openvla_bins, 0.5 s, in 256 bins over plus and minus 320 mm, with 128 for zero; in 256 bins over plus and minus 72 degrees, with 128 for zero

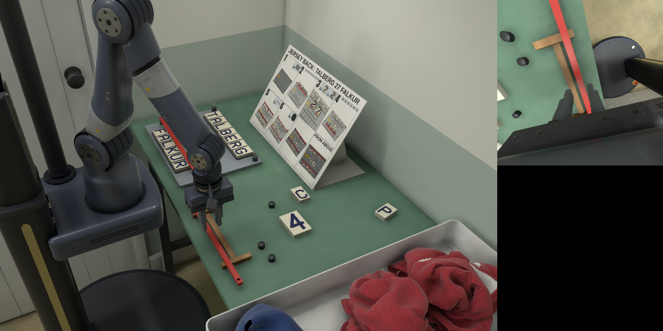R -95 146 1222, 0 79 62, -90 28 -35, 29. Base. Camera 925, 0 -79 -61

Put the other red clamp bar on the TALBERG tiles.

128 131 130 128 128 128 68 128 128 128
